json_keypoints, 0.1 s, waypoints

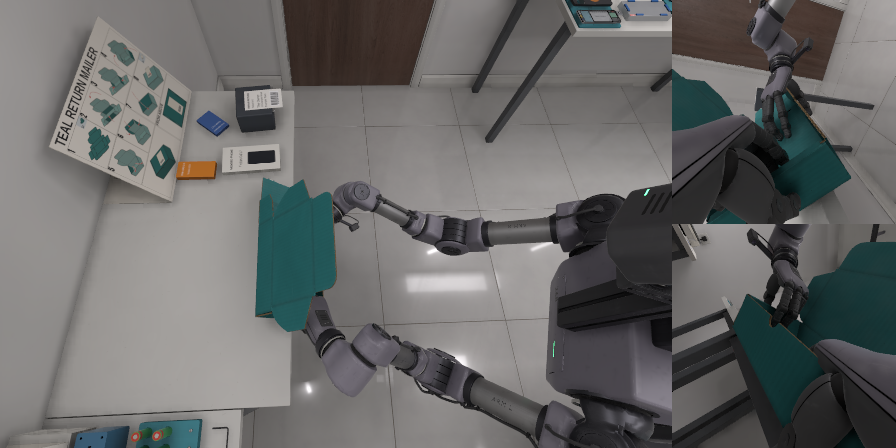R 698 -19 780, 56 59 -58, -5 72 69, 96, tips 16 -8 124, 26 106 124, 5 110 124, -16 108 121, -39 101 104. L 634 139 843, 68 10 -72, -28 95 -14, 23, tips 15 -30 123, 22 -68 125, 5 -69 125, -11 -40 63, -27 -38 57. Base. Camera 528 241 1667, 9 -39 -91, -95 -30 3
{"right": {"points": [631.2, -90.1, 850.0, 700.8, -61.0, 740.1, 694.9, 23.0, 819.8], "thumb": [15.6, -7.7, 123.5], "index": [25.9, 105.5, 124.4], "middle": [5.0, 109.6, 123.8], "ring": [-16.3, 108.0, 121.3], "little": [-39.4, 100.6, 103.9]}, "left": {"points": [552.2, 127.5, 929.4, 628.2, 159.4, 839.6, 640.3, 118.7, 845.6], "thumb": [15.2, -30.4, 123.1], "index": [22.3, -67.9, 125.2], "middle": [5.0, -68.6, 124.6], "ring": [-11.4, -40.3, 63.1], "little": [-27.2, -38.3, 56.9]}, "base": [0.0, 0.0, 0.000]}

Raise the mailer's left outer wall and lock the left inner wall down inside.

{"right": {"points": [640.7, -84.5, 839.6, 707.2, -54.5, 728.1, 701.2, 29.8, 807.4], "thumb": [15.5, -8.4, 123.5], "index": [26.2, 105.6, 124.5], "middle": [4.0, 103.0, 126.7], "ring": [-16.0, 106.5, 121.9], "little": [-40.1, 101.7, 102.9]}, "left": {"points": [552.3, 139.3, 929.9, 634.0, 154.6, 842.4, 639.9, 129.9, 847.4], "thumb": [16.2, -38.4, 121.1], "index": [22.4, -62.9, 124.2], "middle": [5.0, -63.6, 123.6], "ring": [-11.4, -41.0, 62.4], "little": [-27.0, -38.4, 56.9]}, "base": [-0.1, -0.1, 0.000]}
